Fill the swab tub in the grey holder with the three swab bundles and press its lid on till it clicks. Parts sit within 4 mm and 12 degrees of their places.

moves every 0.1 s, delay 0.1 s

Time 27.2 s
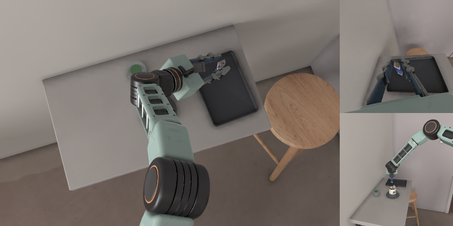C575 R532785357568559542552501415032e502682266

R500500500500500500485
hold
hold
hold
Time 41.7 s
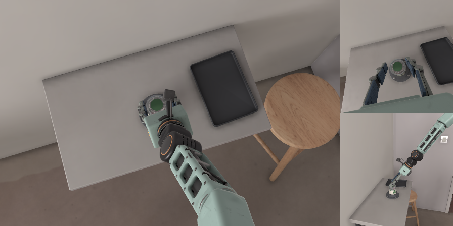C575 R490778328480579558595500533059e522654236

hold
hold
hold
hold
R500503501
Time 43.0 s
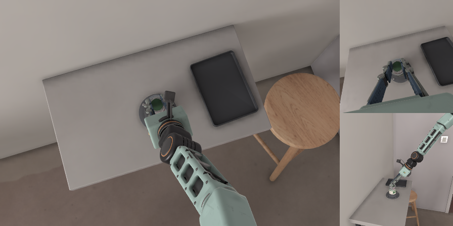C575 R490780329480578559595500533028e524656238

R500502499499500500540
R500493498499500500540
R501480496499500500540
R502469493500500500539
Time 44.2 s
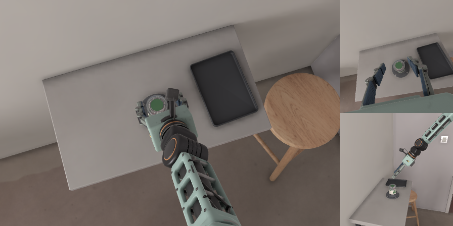C575 R491759324480579558595500533076e518642222

hold
hold
hold
hold
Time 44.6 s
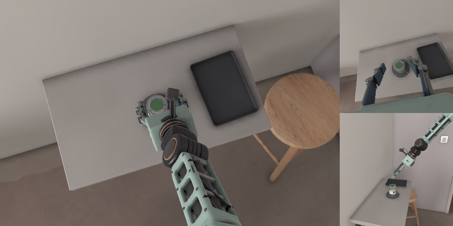C575 R491759324480579558595500533076e519642222

hold
hold
hold
hold
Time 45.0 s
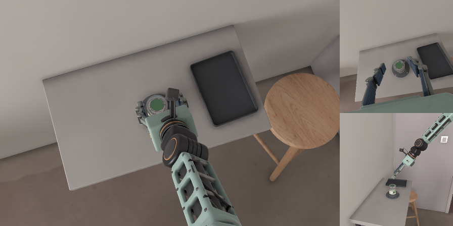C575 R491759324480579558595500533076e519642222

done
